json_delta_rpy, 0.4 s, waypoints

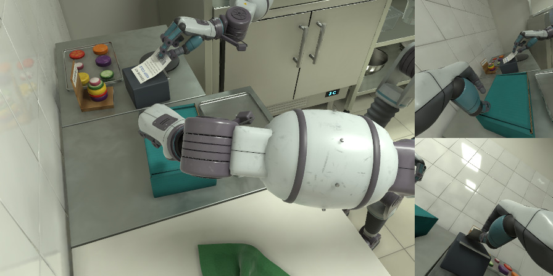R 660 -434 124, 81 -11 -58, 57 -7 82, 0, tips 22 51 152, 25 67 154, 9 55 79. L 835 -90 137, -8 -36 -93, -29 90 -32, 13, tips 21 -35 154, 23 -81 155, 8 -54 93. Base. Camera 1026 397 670, -37 -60 -71, -85 53 -1

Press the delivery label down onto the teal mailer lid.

{"right": {"position": {"x": 10.6, "y": 17.0, "z": 50.0}, "rotation": {"roll": 0.0, "pitch": 0.0, "yaw": 0.6}, "thumb": {"thumb_x": 0.8, "thumb_y": 8.6, "thumb_z": -3.3}, "index": {"index_x": 1.6, "index_y": -11.2, "index_z": -4.3}, "middle": {"middle_x": 0.0, "middle_y": -0.5, "middle_z": 0.7}}, "left": {"position": {"x": 0.1, "y": 0.8, "z": -0.4}, "rotation": {"roll": 0.3, "pitch": -0.2, "yaw": 0.7}, "thumb": {"thumb_x": 0.1, "thumb_y": 0.3, "thumb_z": 0.0}, "index": {"index_x": -0.6, "index_y": 0.1, "index_z": -0.4}, "middle": {"middle_x": 0.2, "middle_y": 0.4, "middle_z": -0.7}}}
